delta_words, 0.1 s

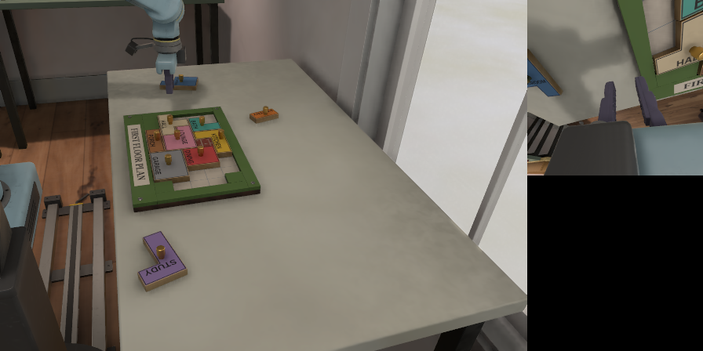R -220 458 1069, 0 100 -1, 9 -1 -100, 26. Base. Camera 537, 2 57 82, 100 -4 0

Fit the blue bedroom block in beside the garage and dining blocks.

R left 1 down 1 away 50 tipaway 0
